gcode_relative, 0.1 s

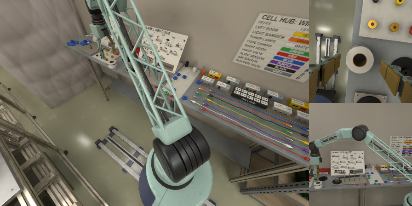R 922 -407 109, 0 0 -100, 1 -100 0, 102. Base. Camera 25 148 630, 37 -51 -77, -81 -59 0

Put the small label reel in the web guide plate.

G91 G1 X0.2 Y-0.3 Z-3.0
